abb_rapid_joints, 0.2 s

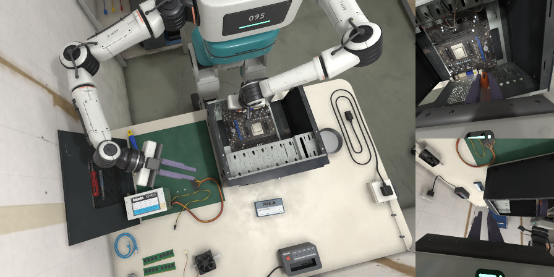R joints 80 77 -80 87 141 -61 -70, 531 -305 1020, 36 77 -53, -91 42 0, 16. L joints 107 -3 -118 99 -63 59 80, 302 -57 851, -18 0 -98, -13 -99 3, 20. Torso joints 346. Base. Camera 609 -260 1802, -22 5 -97, 25 97 -1
T_ROB_R: MoveAbsJ [79.9,76.6,-80.2,87.2,140.5,-60.5,-69.7], vmax, fine, tool0;
T_ROB_R: g_MoveTo 15.7;
T_ROB_L: MoveAbsJ [107.5,-3.4,-118.4,99.1,-62.9,59.0,79.8], vmax, fine, tool0;
T_ROB_L: g_MoveTo 20.2;
Set_torso [346.4];
Set_base [0.0,0.0,0.0];

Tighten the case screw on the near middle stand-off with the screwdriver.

T_ROB_R: MoveAbsJ [79.9,76.6,-80.2,87.1,140.5,-60.5,-69.7], vmax, fine, tool0;
T_ROB_L: MoveAbsJ [107.4,-3.6,-118.6,99.3,-63.5,58.8,79.3], vmax, fine, tool0;
T_ROB_L: g_MoveTo 0.0;
